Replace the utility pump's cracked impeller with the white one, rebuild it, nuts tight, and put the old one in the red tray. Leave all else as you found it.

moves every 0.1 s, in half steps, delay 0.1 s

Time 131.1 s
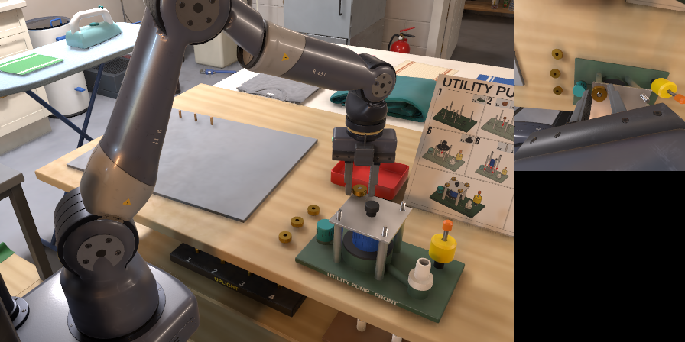C532 R545630440502600500596498474032e476532409

R499498499500620500500
R500500500500618500500
R500500500501618499500
R499498499501620499500
R499498499503618500500
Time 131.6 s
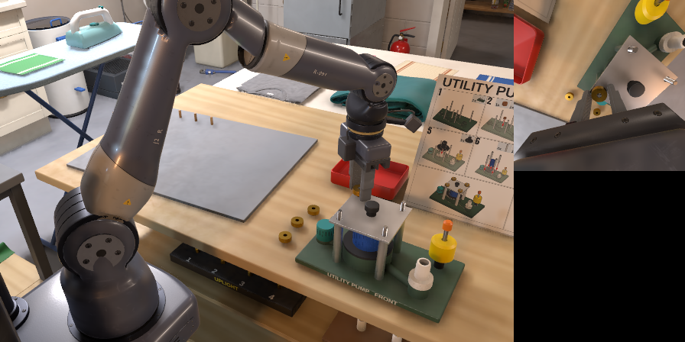C532 R545630440502600500518500402032e476532409

R499500499501622501500
R499500499500618500500
R500498500500620500500
R500498500501620499500
R499500499501618499500
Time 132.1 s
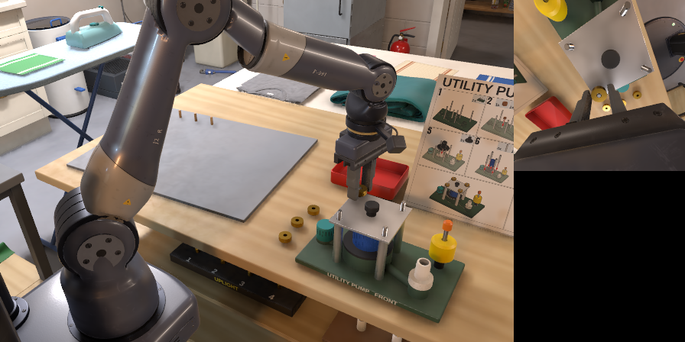C532 R545630440501600500419501441032e476532409

R499500499501620499500
R500498500501620501500
R500498500501618501500
R499500499500598500500
R499500499500572500468
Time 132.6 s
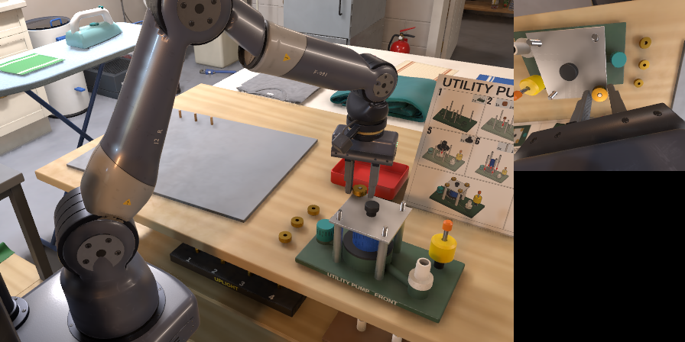C532 R545630440501600500411501546032e476532409

R499498499501540499500
R499498499500516500500
hold
hold
hold
